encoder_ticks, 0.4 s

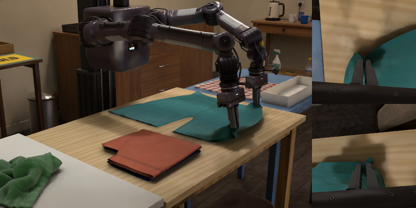R joints 100 13 -117 45 -69 17 133, 696 -188 71, 20 -2 -98, -14 -99 0, 9. L joints 102 17 -122 58 -68 22 125, 640 176 45, 7 -1 -100, -14 -99 0, 4. Torso joints 627. Base. Camera 1225 -1475 582, -53 79 -30, 83 55 -1
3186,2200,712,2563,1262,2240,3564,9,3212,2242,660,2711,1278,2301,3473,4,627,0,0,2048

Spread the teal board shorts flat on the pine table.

3257,2286,768,2734,1206,2187,3619,5,3260,2328,698,2852,1272,2239,3516,0,627,0,0,2048
